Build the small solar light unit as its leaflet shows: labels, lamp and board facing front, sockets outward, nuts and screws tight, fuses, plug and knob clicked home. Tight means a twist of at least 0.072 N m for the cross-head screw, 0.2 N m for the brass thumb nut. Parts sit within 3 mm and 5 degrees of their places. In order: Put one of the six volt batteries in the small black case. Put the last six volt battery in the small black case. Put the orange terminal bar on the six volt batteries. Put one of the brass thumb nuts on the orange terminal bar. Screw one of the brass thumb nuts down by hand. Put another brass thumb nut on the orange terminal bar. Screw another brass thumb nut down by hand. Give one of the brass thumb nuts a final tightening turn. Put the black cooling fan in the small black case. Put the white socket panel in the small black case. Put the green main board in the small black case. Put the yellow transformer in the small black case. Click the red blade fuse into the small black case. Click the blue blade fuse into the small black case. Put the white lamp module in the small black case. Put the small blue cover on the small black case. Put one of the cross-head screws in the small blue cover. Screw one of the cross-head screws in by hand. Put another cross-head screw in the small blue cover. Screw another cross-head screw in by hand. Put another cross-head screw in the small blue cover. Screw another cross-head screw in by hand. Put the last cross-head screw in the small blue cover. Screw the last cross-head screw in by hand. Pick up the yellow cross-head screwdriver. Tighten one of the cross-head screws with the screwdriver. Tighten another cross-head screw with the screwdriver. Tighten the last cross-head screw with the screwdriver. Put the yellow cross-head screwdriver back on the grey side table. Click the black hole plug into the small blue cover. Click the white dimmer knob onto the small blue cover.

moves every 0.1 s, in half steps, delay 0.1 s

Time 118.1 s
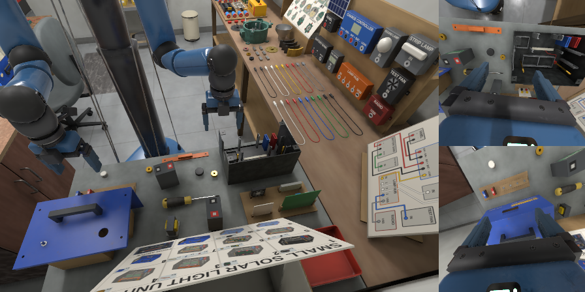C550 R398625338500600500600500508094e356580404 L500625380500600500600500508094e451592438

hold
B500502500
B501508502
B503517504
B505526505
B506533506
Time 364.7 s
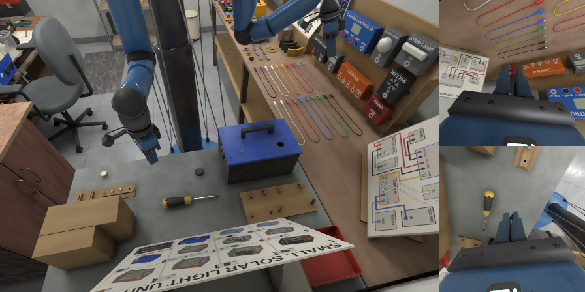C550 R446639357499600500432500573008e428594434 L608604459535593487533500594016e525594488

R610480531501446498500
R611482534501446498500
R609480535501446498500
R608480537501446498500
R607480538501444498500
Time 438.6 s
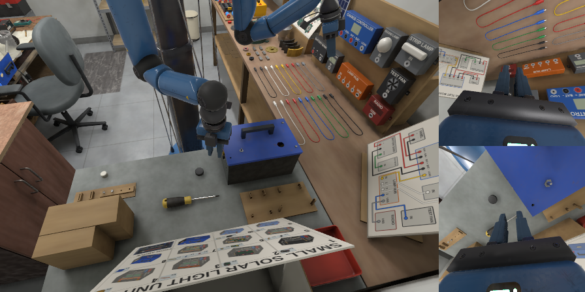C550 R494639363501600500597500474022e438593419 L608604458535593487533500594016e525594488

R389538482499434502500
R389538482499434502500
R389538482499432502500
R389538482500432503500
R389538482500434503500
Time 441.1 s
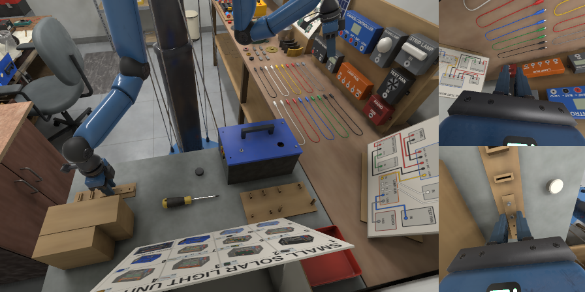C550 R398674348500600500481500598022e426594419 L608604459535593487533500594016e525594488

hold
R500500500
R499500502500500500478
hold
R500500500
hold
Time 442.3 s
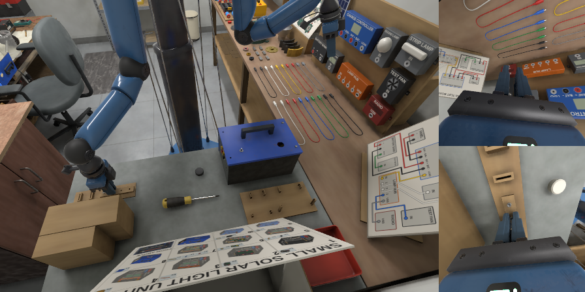C550 R398676348500600500481500598008e426594419 L608604459535593487533500594016e525594488

R517446504500492500500
R535432506500482500500
R559430508501468498500
R581436513501456498500
R595450515500448500500
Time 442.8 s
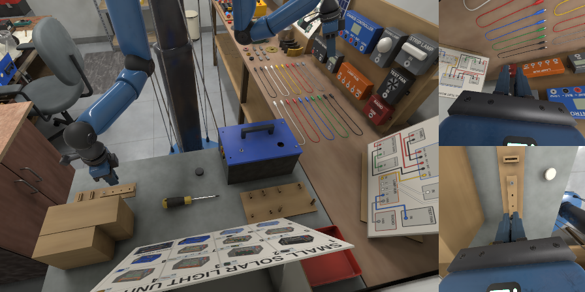C550 R408659349500600500463500593008e429594425 L608604459535593487533500594016e525594488

R605464516501444498500
R610474515501440498500
R612478517501440498500
R611480518501440498500
R611482518501438498500
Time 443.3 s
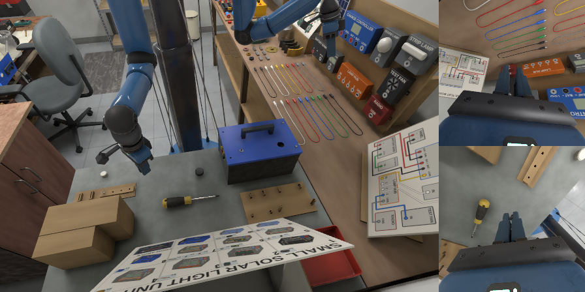C550 R437649353499600500420499560008e429594433 L608604459535593487533500594016e525594488

R612482517500438497500
R612480517501440498500
R612480517501440498500
R612482517501440498500
R612482517501440498500
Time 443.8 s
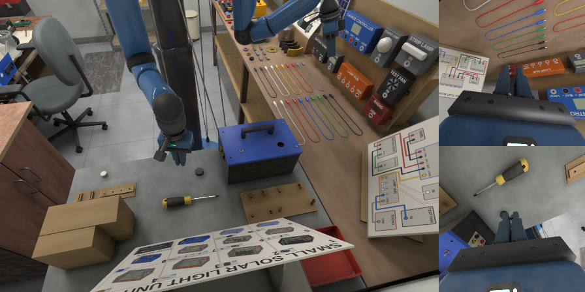C550 R468644358499600500400499505008e429594429 L608604459535593487533500594016e525594488

R612480517501440498500
R606480517501442498500
R600482515501446498500
R583486513501454498500
R565488510501464498500
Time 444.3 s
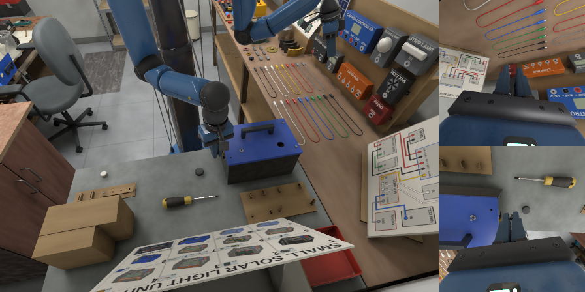C550 R495640362499600500410499457008e439593418 L608604459535593487533500594016e525594488

R543492505501476498500
R524496502501486498500
R512498502
hold
hold
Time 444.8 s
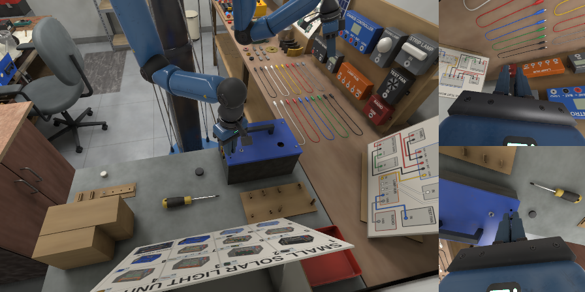C550 R506638364500600501420500440008e445592414 L608604459535593487533500594016e525594488

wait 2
R503508497
R505516494
R505516494
R504514495
R501512498
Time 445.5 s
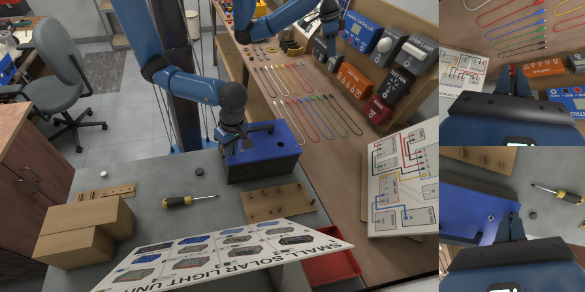C550 R506640363500600501420500440008e446591414 L608604459535593487533500594016e525594488

R500510500
R500506500
R500502500
hold
hold
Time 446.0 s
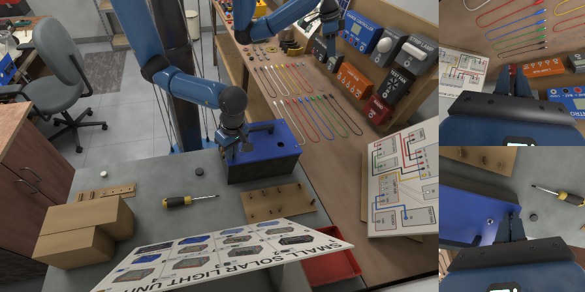C550 R506643362500600501420500440008e446591414 L608604459535593487533500594016e525594488

R502504501
R502506501500508500500
R502504501498546499500
R500504500498586499500
R500504500500604500500
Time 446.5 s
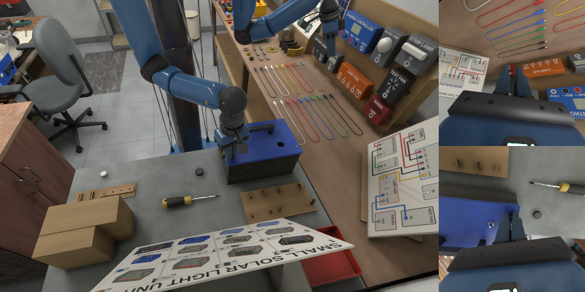C550 R506643362500600500408500461008e446591414 L608604459536593487533500594016e525594488

R502504501502610501500
R502504501500610500500
R502504501500608500500
R502504501501610498500
R502504501501610498500
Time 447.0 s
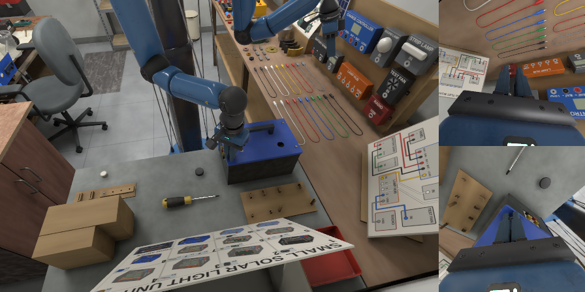C550 R506643362500600500420500560008e446591414 L608604459535593487533500594016e525594488

R502504501500608500500
R503504500500608500500
R503504500501610498500
R503504500501610498500
R503504500500610500500
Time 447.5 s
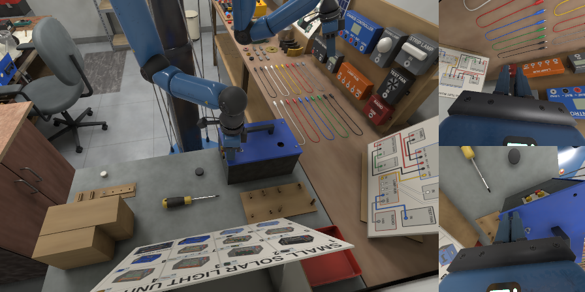C550 R506643362500600500512500599008e446591414 L608604459535593487533500594016e525594488

R503504500500610500500
R503504500501608498500
R503504500501608498500
R503504500500610500500
R503504500500610500500
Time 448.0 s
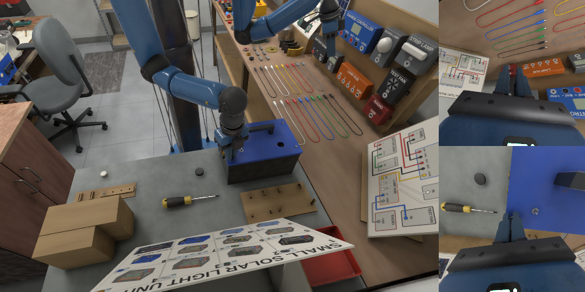C550 R506644362500600500592500540008e446591414 L608604459535593487533500594016e525594488

R503504500498610499500
R501504498498608499500
R501504498501608498500
R501504498501610498500
R501504498500610500500
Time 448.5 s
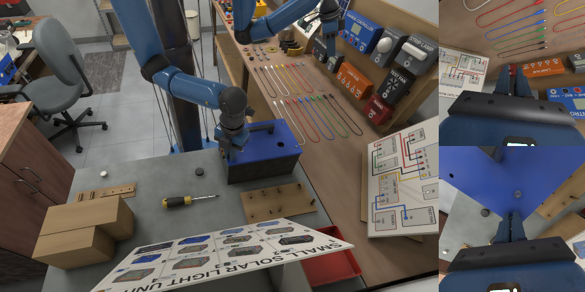C550 R506644362500600500581500441008e446591414 L608604459535593487533500594016e525594488

R501504498500610500500
R503504500500610500500
R502504501500608500500
R500504500500608500500
R500504500500602500500
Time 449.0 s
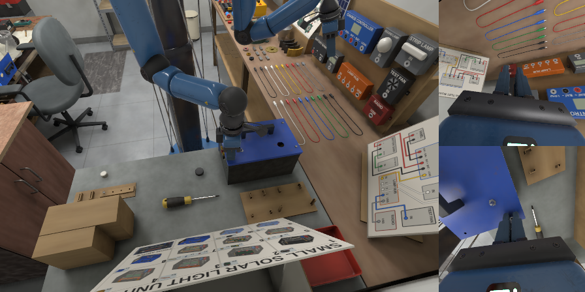C550 R506644362500600500500500400008e446591414 L608604459535593487533500594016e525594488

R500504500500564500500
R500504500500522500500
hold
hold
R502502501500500500510
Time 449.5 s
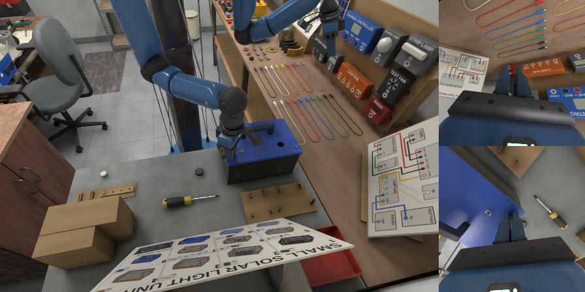C550 R506644362500600500453500412008e446591414 L608604459535593487533500594016e525594488

R502500501500492500507
R502498501500454500500
R500500500500414500500
R500500500500396500500
R500498500500392500500
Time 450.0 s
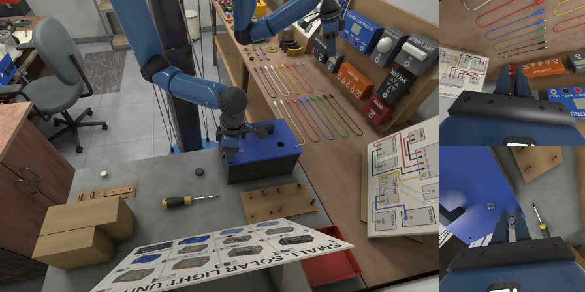C550 R507644362500600500496500400014e446591414 L608604458535593487533500594016e525594488

R500498500500392500500
R500500500500392500500
R500500500500392500500
R500500500500392500500
R500500500500392500500
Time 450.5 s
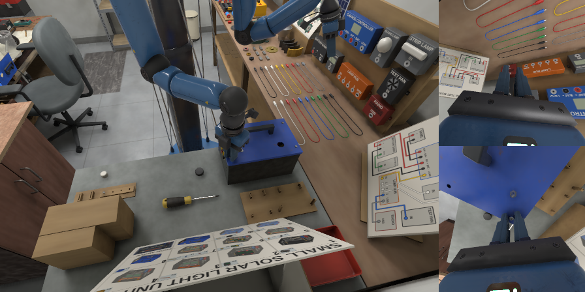C550 R507643362500600500584500446015e446591414 L608604458535593487533500594016e525594488

R499500502500392500500
R499500502500392500500
R500500500500392500500
R500500500500392500500
R500498500500392500500
